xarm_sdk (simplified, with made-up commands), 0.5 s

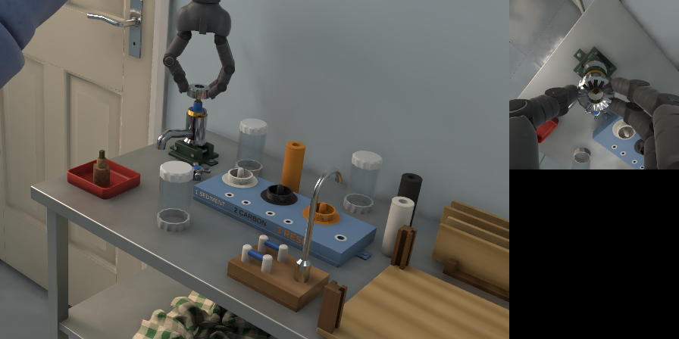R 893 21 979, 0 1 -100, 61 -79 0, 38, tips 0 -31 175, 15 30 177, -15 30 178. Camera -181 -831 1425, 77 49 -42, 58 -81 11
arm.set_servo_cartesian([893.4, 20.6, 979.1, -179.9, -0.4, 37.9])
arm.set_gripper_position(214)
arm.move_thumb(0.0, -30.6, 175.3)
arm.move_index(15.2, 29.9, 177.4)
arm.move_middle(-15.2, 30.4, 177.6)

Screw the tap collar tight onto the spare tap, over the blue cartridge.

arm.set_servo_cartesian([893.7, 21.0, 942.1, -180.1, -0.4, 35.7])
arm.set_gripper_position(129)
arm.move_thumb(0.0, 2.4, 161.1)
arm.move_index(15.2, 2.5, 168.0)
arm.move_middle(-15.2, 2.0, 167.7)
